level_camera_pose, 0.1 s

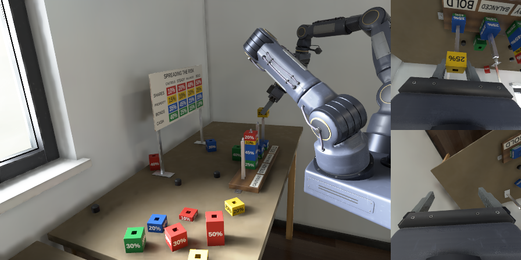R 528 169 1436, -11 99 13, -76 0 -65, 110. L 302 287 1202, -51 82 25, -43 0 -90, 44. Base. Camera 493, -2 29 96, 100 6 0
R632542609489599513424500435110 L575572550449582525457500410044 B500500500

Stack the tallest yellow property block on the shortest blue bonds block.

R632542609489598513424500435110 L575573550449582525457500410033
